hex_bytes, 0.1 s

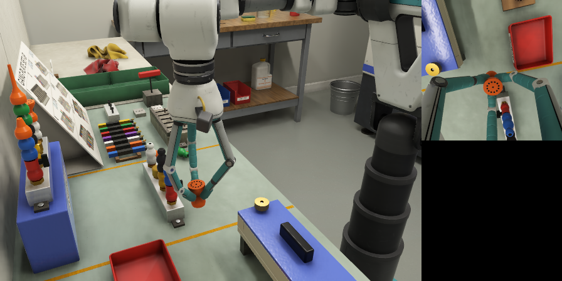R -27 369 506, 0 100 0, -95 0 32, 8, tips 0 -10 199, 9 6 199, -9 6 199. Base. Camera 510, -1 47 88, 100 1 0

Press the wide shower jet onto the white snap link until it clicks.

7468B477E800800800EE4800800800800800800800800800800800800
